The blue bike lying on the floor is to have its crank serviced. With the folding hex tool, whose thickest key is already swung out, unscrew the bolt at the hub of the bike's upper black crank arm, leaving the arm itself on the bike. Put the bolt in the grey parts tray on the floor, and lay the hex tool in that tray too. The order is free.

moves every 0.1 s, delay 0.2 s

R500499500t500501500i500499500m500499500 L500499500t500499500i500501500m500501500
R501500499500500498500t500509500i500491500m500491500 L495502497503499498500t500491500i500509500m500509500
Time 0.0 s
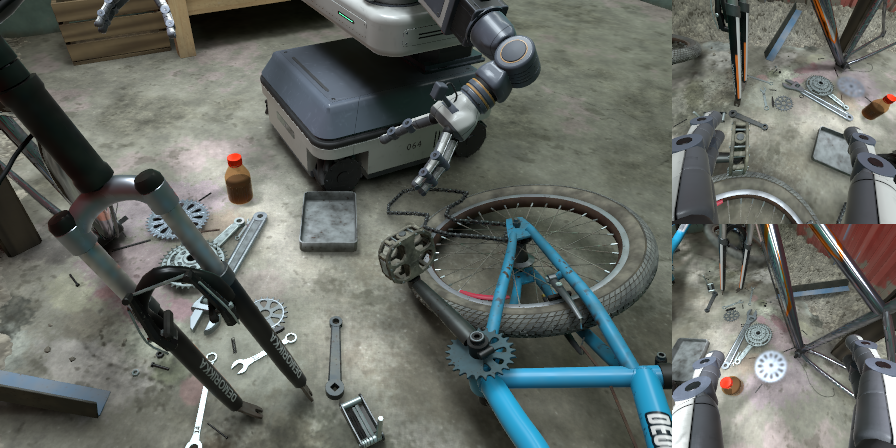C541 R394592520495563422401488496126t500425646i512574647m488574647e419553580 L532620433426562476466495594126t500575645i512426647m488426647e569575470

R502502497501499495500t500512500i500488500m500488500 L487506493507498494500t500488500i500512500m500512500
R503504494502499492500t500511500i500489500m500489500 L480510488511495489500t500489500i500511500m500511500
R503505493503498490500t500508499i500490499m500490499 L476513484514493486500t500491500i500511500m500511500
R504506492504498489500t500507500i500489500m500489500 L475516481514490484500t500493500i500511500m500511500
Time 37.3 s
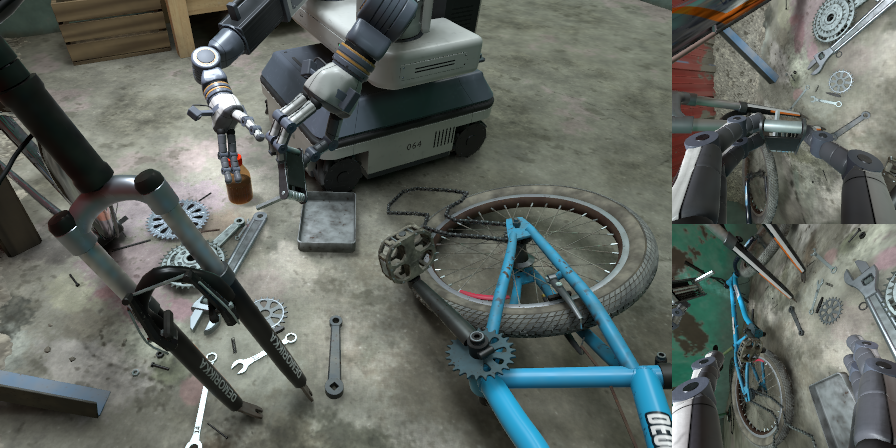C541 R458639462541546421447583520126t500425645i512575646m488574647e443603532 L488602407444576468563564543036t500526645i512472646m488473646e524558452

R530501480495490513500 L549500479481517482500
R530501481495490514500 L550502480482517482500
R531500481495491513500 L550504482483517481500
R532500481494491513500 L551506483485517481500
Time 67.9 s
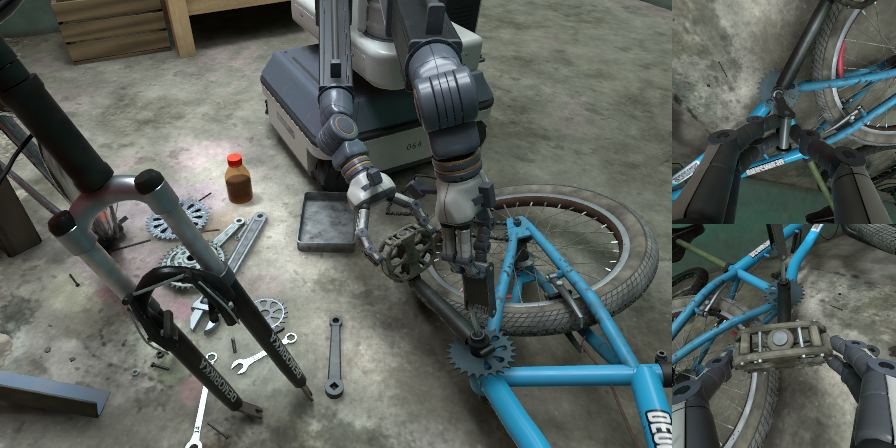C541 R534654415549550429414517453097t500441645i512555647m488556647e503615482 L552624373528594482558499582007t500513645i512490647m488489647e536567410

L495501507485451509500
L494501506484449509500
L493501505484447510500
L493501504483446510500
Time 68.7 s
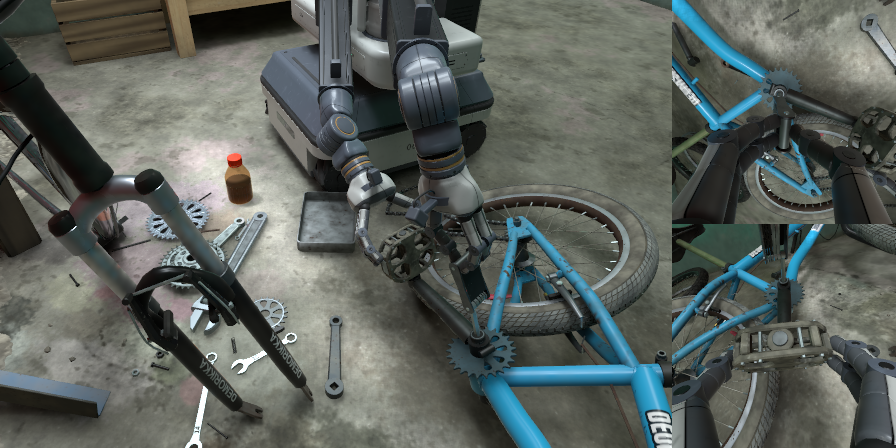C541 R534654415549550429414517453097t500441645i512555647m488556647e503615482 L548626377529594481429534561007t500513645i512490647m488489647e532569414

L493499495483446510500
L495498494484448510500
L496498494485450510500
L497498494485453510500
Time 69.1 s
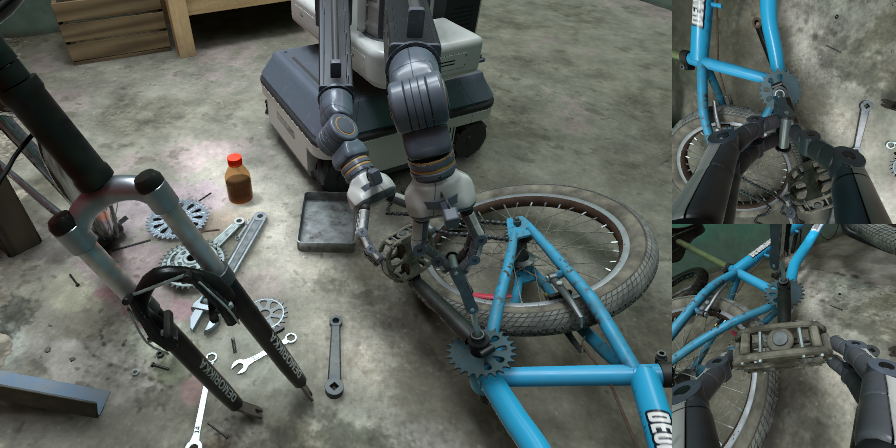C541 R534654415549550429414517453097t500441645i512555647m488556647e503615482 L545627376529594481405526485007t500513645i512490647m488489647e530569413

L498497494486456509500
L500497495488462507500t500492497i500506498m500507498
L500497497493478504500t500498499i500501499m500502499
L500498499t500501500i500499500m500499500
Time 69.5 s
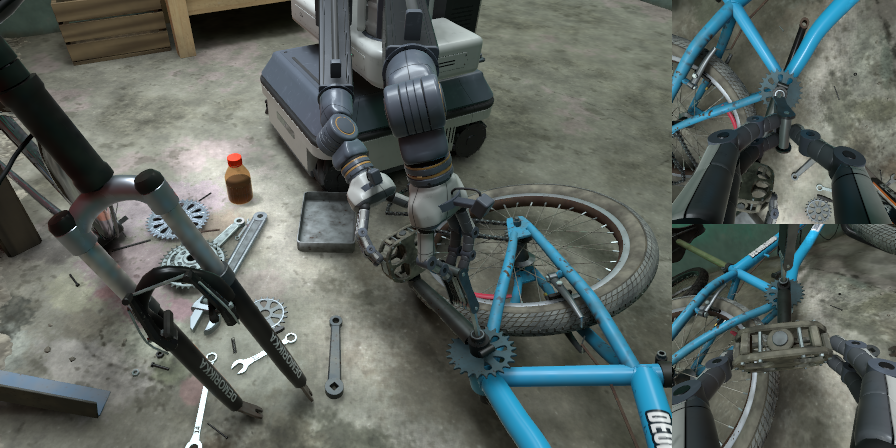C541 R534654415549550429414517453097t500441645i512555647m488556647e503615482 L543627373528594481434505425007t500513645i512490647m488489647e529569410

L500498500500499500500t500502500i500498500m500498500
Lt500504500i500497500m500497500
Lt500505500i500493500m500494500
Lt500507500i500491500m500492500
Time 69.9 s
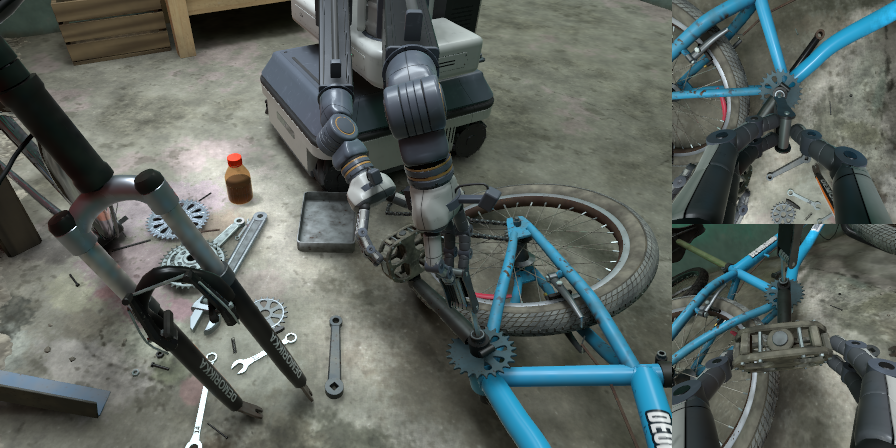C541 R534654415549550429414517453097t500441645i512555647m488556647e503615482 L543626372529594482450498414010t500515646i512488647m488487647e529569409

Lt500505500i500493500
Lm500496500
hold
L499497501t500504500i500495500m500496500
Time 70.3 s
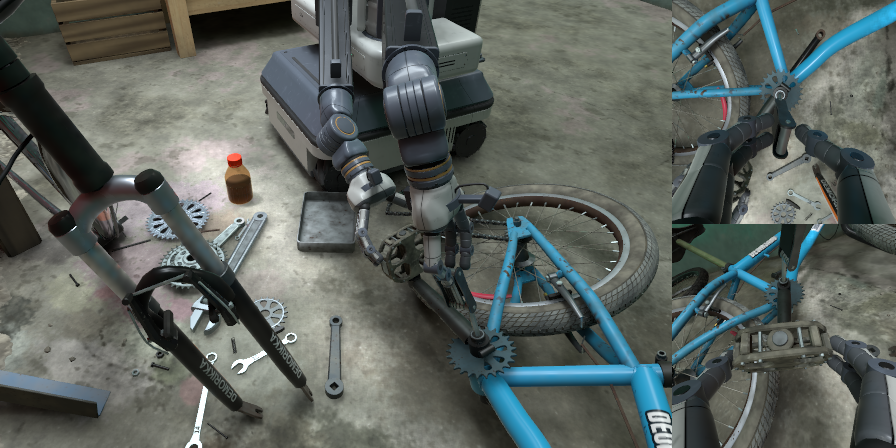C541 R534654415549550429414517453097t500441645i512555647m488556647e503615482 L543626372529594482450499414024t500521646i512480647m488480647e529569409

L497490501i500496500
L494485501501504499500
L494485501504516497500
L496489502509530495500
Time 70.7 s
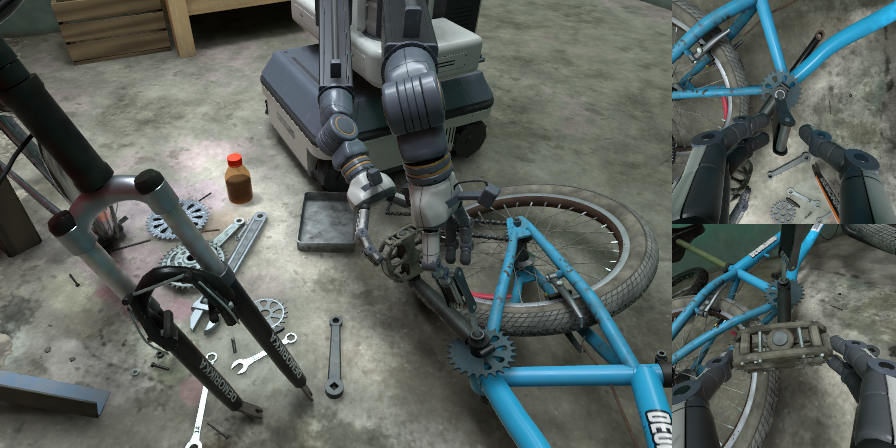C541 R534654415549550429414517453097t500441645i512555647m488556647e503615482 L543624373529594482449499414032t500525646i512476647m488476647e528568409

L498493501513543492500
L499496501516551490500
L499498501517554489500
L500498501517555489500
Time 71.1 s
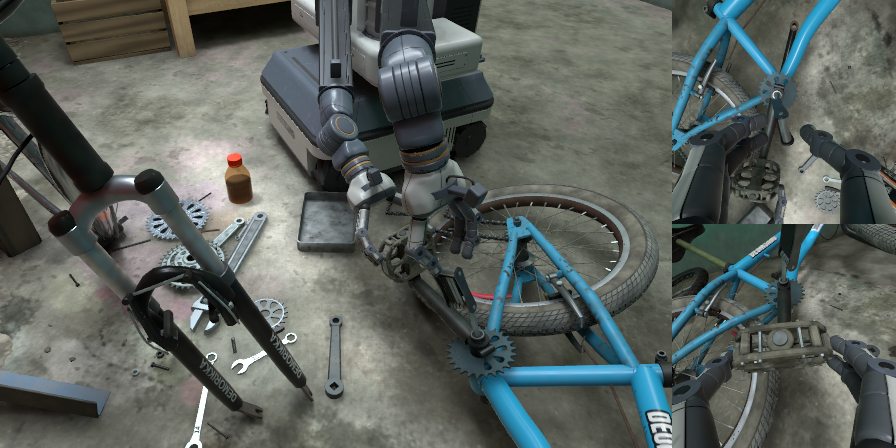C541 R534654415549550429414517453097t500441645i512555647m488556647e503615482 L541621373528594481417515447034t500526646i512475647m488475647e527564410

L500499500517555489500
L500499500517555489500
L500498500517555490500
L500498501517556490500
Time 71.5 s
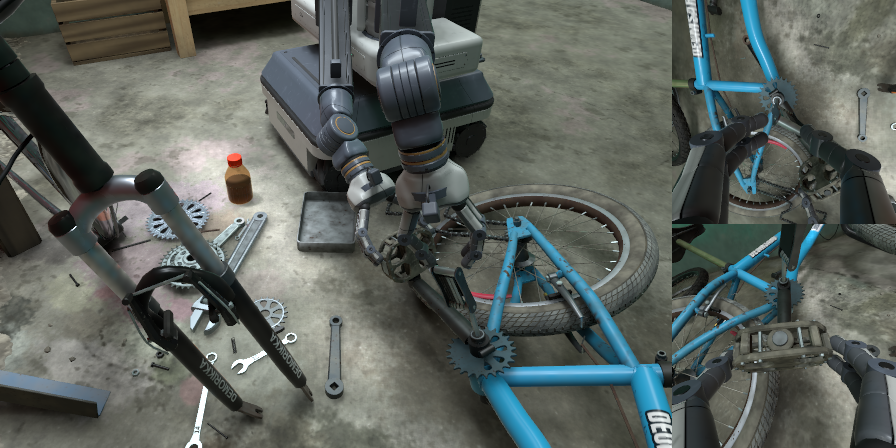C541 R534654415549550429414517453097t500441645i512555647m488556647e503615482 L541621373529594482409533525034t500526646i512475647m488475647e527564410

L500498501517556489500
L500499501517555489500
L500499500516553490500
L500498501516550490500
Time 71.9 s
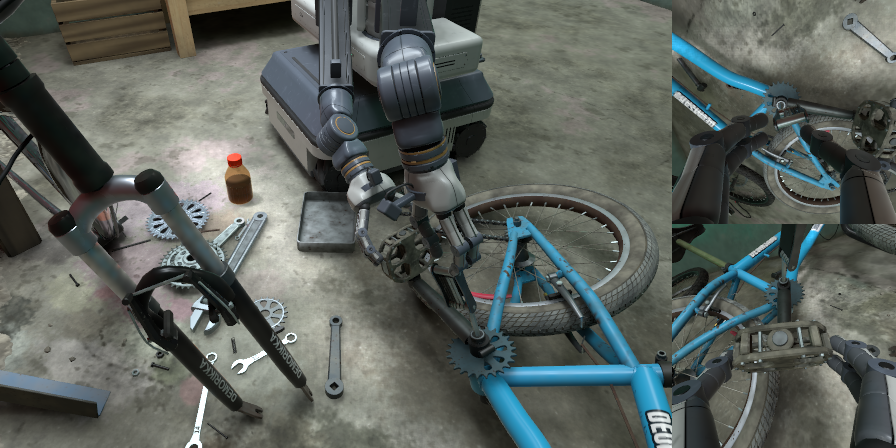C541 R534654415549550429414517453097t500441645i512555647m488556647e503615482 L541621373529594481461529587034t500526646i512475647m488475647e527564410

L500498501515547491500
L500498500513543492500t500498499i500502499m500502499
L500499500511537493500t500495499i500504499m500505499
L500498501508528494500t500499500i500501500m500501500
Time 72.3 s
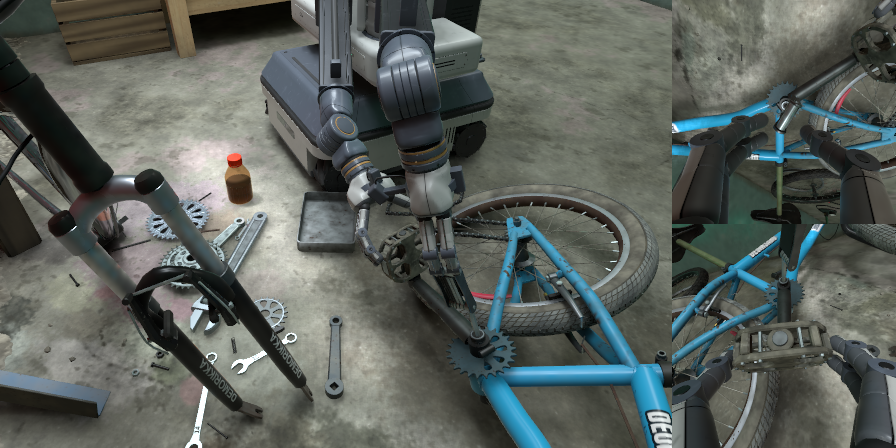C541 R534654415549550429414517453097t500441645i512555647m488556647e503615482 L541621373528594482530509595034t500526646i512475647m488475647e527564410

L500498501505515497500t500496499i500503499m500503499
L500498500502505499500t500501500i500499500m500499500
hold
Lt500502501
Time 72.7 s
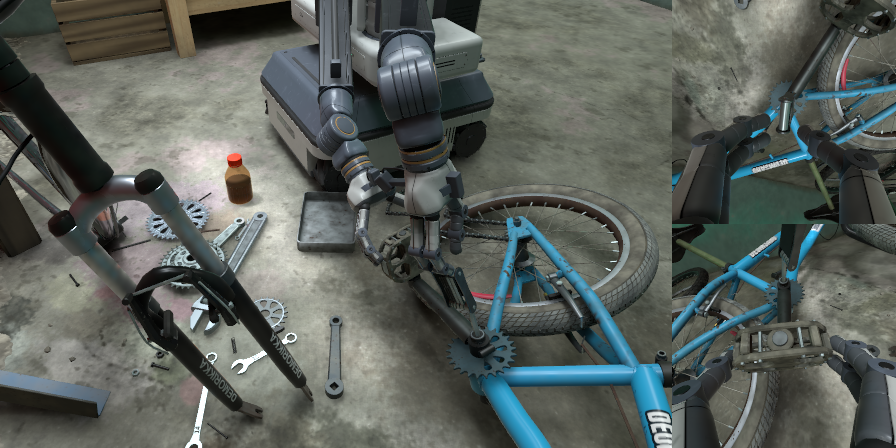C541 R534654415549550429414517453097t500441645i512555647m488556647e503615482 L541621373528594482560498580027t500523645i512478646m488478646e527564410

L499500501t500500501m500500501
L499504502500500498500t500496499i500503499m500503499
L498508502500500496500t500499500i500500501m500501500
L499511501500500496500i500501501
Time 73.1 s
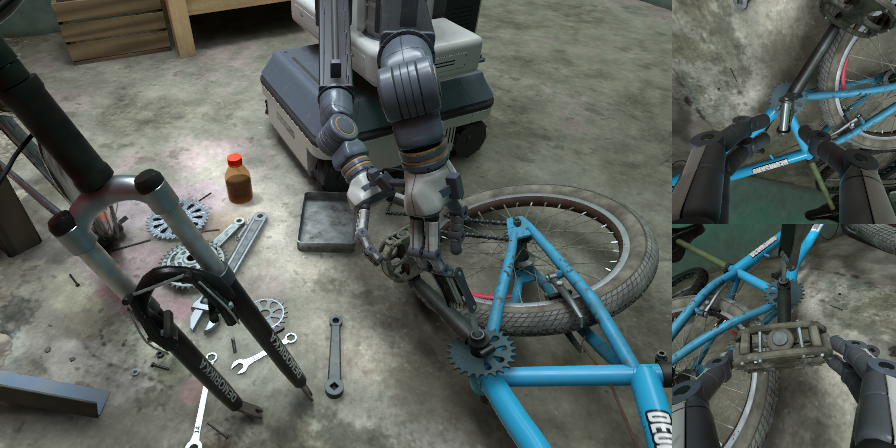C541 R534654415549550429414517453097t500441645i512555647m488556647e503615482 L541621373529594482560497580029t500524646i512477646m488478647e527564410

L500511500500500496500
L502509499500500497500
L501506499500500497500t500496500i500506499m500504500
L501503500
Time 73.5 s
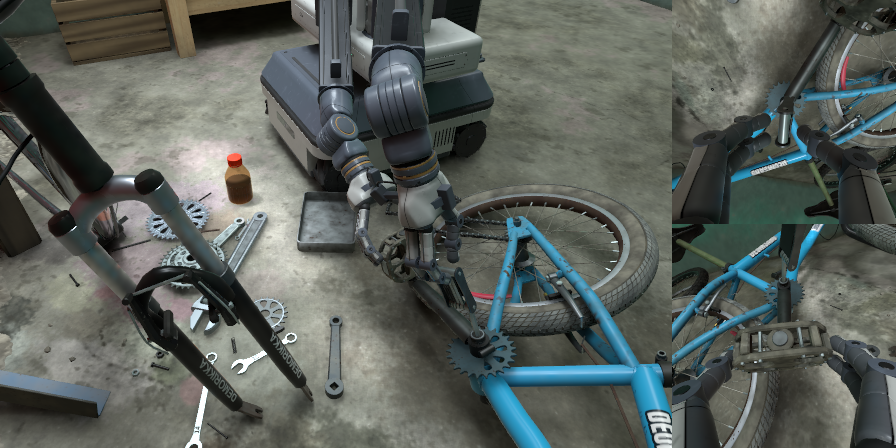C541 R534654415549550429414517453097t500441645i512555647m488556647e503615482 L541626374534592482560493580027t500523645i512478647m488479646e524569410

Lt500495500i500506500m500504500
Lt500495500i500504500m500504500
Lt500496500i500504500m500504500
Lt500495500i500505500m500504500
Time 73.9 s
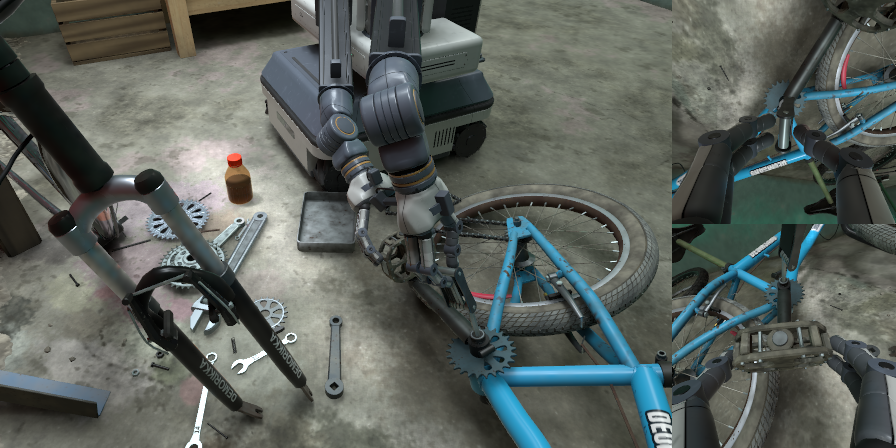C541 R534654415549550429414517453097t500441645i512555647m488556647e503615482 L541628373536592482559492580018t500518645i512484646m488482646e523571409

Lt500495500i500505500m500504500
Li500505500m500504500
Lt500501500i500500499m500504500
Lt500498499i500502499m500501500
Lt500493497i500505498m500504498
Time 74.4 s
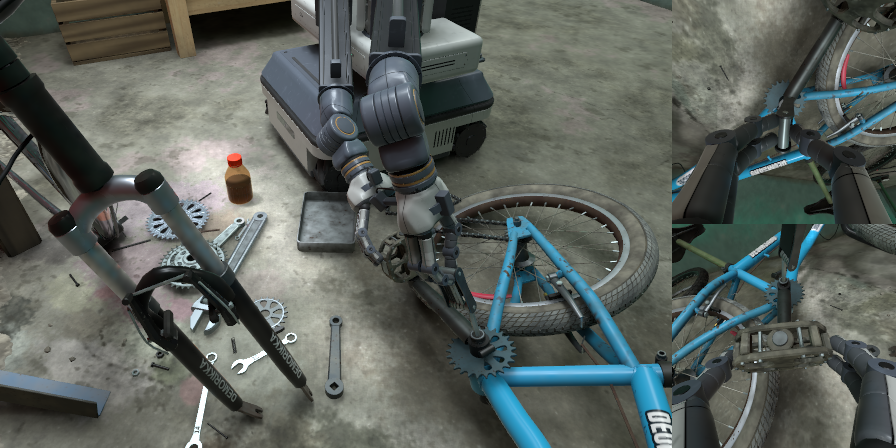C541 R534654415549550429414517453097t500441645i512555647m488556647e503615482 L541628373536592482559492580009t500514646i512488647m488487647e523571409

Lt500487495i500509497m500506497
L500498499498495501500t500486494i500511496m500509496
L501497497493481505500
L502496496487467508500
L504495496484459510500
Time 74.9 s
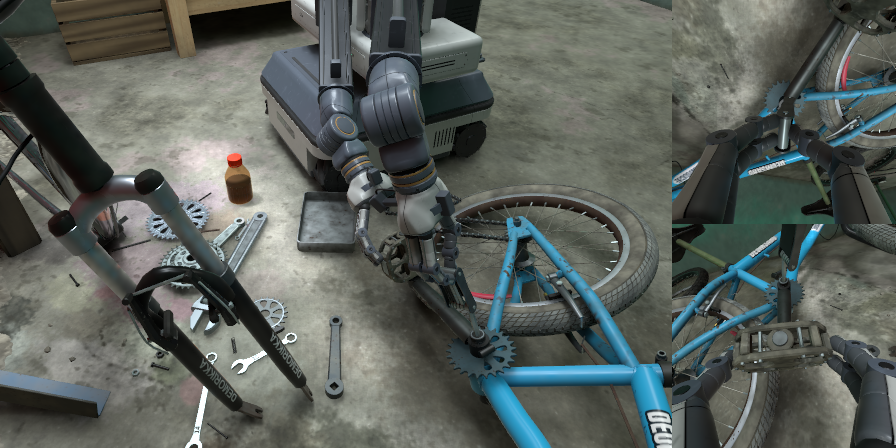C541 R534654415549550429414517453097t500441645i512555647m488556647e503615482 L541628373535592482555495583007t500512645i512489646m488488646e523571409

L505495495482455511500
L506495495482452512500
L507494496482449512500
L508494497482448512500
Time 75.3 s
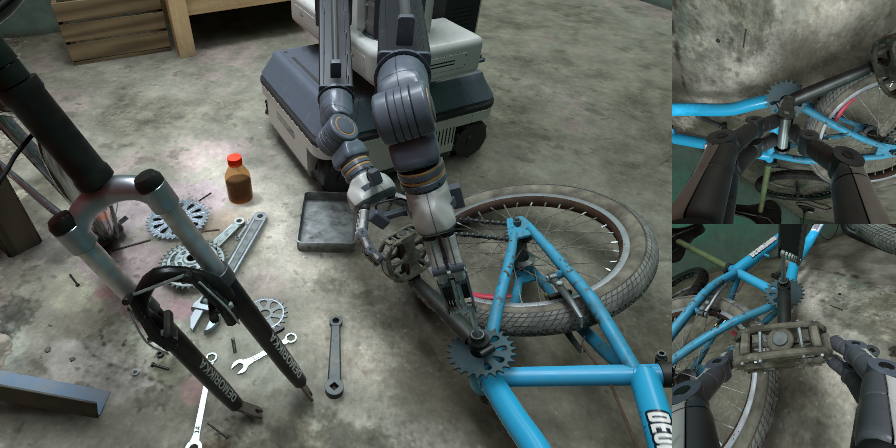C541 R534654415549550429414517453097t500441645i512555647m488556647e503615482 L543627371532593482499520598007t500512645i512489646m488488646e526570408

L509495498481447513500
L509495500481445513500
L509495501482445512500
L508496502483445511500
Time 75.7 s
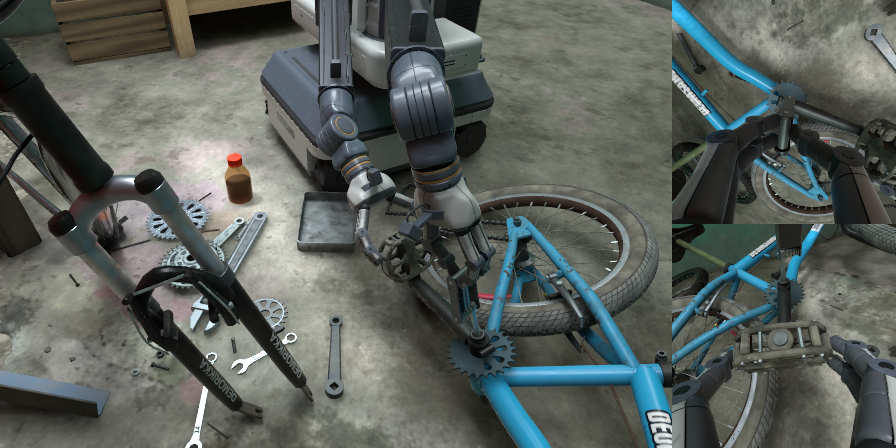C541 R534654415549550429414517453097t500441645i512555647m488556647e503615482 L546625370529594481430534563007t500512645i512489646m488488646e530568406

L507496503483445511500
L506497505483446511500
L505497506483448510500
L504498506484450510500
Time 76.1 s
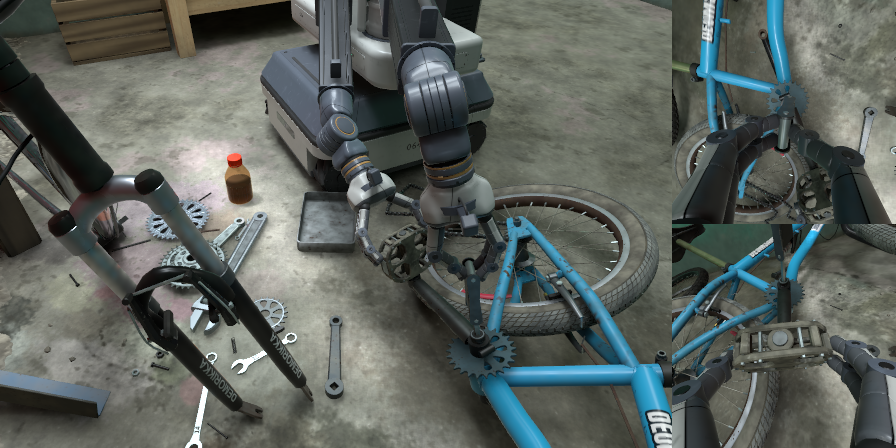C541 R534654415549550429414517453097t500441645i512555647m488556647e503615482 L549624370529594481404526487007t500512645i512489646m488488646e533567407

L502498506485453509500
L501499507486456509500
L500499506489462508500t500492497i500506498m500506498
L500498503493478505500t500498499i500502499m500501499
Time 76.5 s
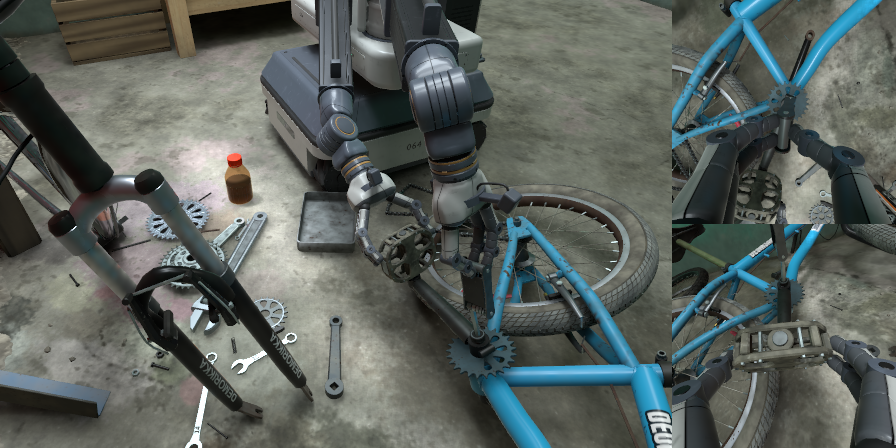C541 R534654415549550429414517453097t500441645i512555647m488556647e503615482 L551624373529594481434505425007t500512645i512489646m488488646e535567410

L500498501498492501500t500501500i500499500m500499500
Lt500502500i500498500m500498500
Lt500503500i500497500m500497500
Lt500505500i500494500m500495500
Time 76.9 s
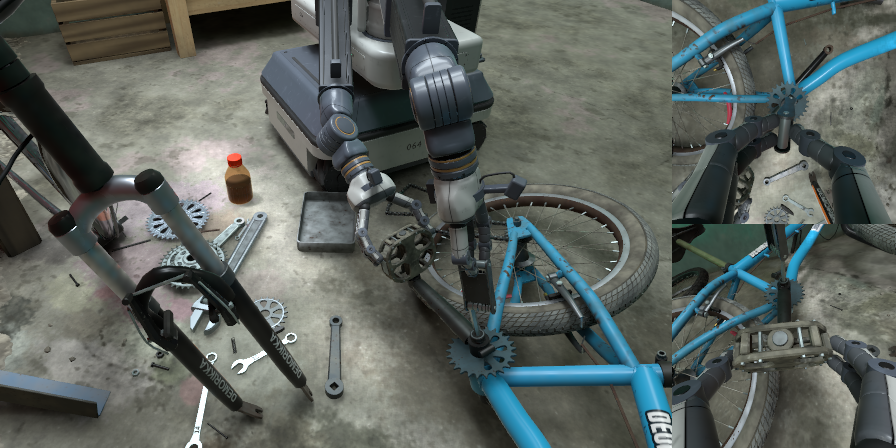C541 R534654415549550429414517453097t500441645i512555647m488556647e503615482 L551624374529594481457495410010t500514645i512488647m488486646e535567411

Lt500508500i500493500m500493500
Lt500506500i500494500m500495500
hold
hold
